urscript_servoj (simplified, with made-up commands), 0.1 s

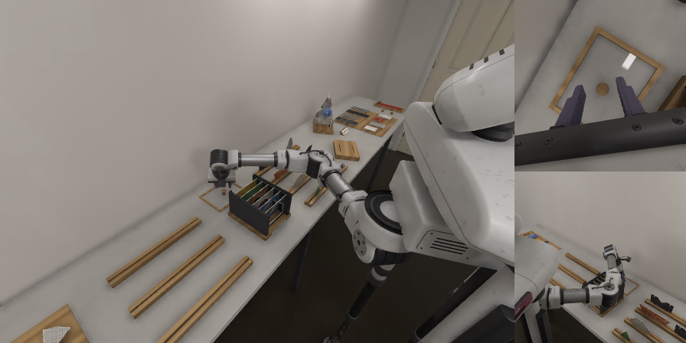R joints 69 86 -89 89 -120 91 90, 785 -325 56, 14 -42 -90, -94 -33 0, 46. Torso joints 637. Base. Camera 444 440 753, 19 -78 -60, -96 -26 3
servoj([1.2017, 1.4966, -1.5486, 1.5508, -2.1009, 1.5957, 1.5710])
rq_move(148)
set_torso([0.637])
set_base([0.000, 0.000, 0.0000])

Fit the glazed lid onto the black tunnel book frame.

servoj([1.1999, 1.4770, -1.5683, 1.5473, -2.1196, 1.5776, 1.5798])
